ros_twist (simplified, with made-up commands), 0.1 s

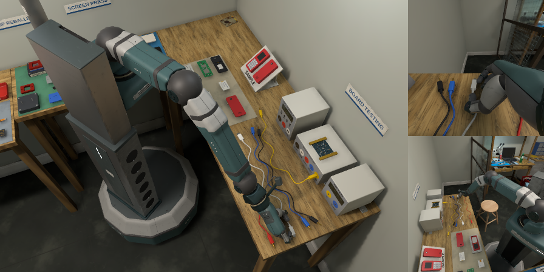R 9 -761 803, 46 -48 -75, -76 -65 -5, 19, tips 17 23 106, 17 70 107, 6 44 75. Base. Camera -453 -775 1908, 44 35 -83, 60 -80 -2

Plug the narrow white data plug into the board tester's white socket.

twist: {linear: {x: 0.003, y: 0.000, z: -0.006}, angular: {x: -0.05, y: 0.08, z: 0.08}}
gripper: {position: 0.020}
thumb: {thumb_x: 0.000, thumb_y: 0.000, thumb_z: 0.000}
index: {index_x: -0.006, index_y: 0.011, index_z: 0.012}
middle: {middle_x: 0.000, middle_y: 0.000, middle_z: 0.000}
cmd_vel: {linear: {x: 0.000, y: 0.000}, angular: {z: 0.00}}
